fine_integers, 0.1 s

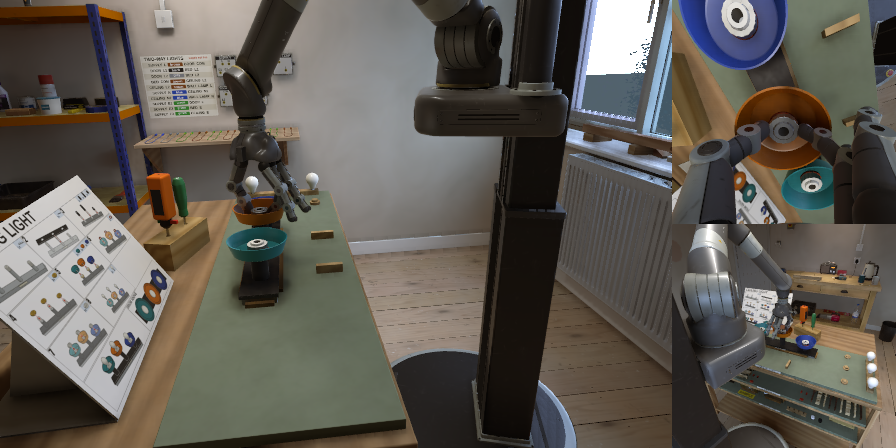R 515 164 151, 0 0 -100, -99 12 0, 35, tips 0 -31 176, 30 103 173, 0 28 178, -30 95 176. Base. Camera 123 1091 476, 21 -91 -35, -98 -21 -3
51506,16442,15127,-20855,23469,19,3531,0,-3087,17601,3034,10292,17347,0,2774,17796,-3035,9512,17580,0,0,0

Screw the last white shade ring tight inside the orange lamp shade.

51411,16453,15316,-21972,22430,20,3672,0,-3244,17602,3034,10422,17278,0,2926,17796,-3034,9558,17570,2,1,-1
